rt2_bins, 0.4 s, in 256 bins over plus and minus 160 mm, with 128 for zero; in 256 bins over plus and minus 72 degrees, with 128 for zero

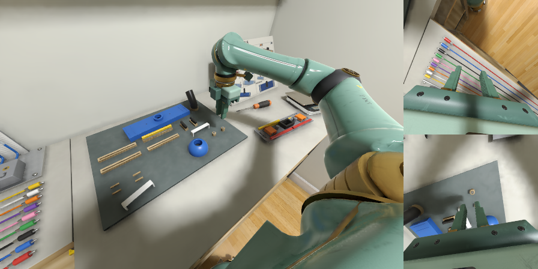R 513 -367 97, 0 -1 -100, -100 9 0, 20. L 459 354 159, 1 0 -100, -39 92 0, 43. Base. Head -37 44. Camera 213 -49 403, 57 -43 -70, -60 -80 0

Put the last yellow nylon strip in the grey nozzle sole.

0 169 200 128 127 128 132 209 128 128 128 128 128 128 155 128 128 128 128 128
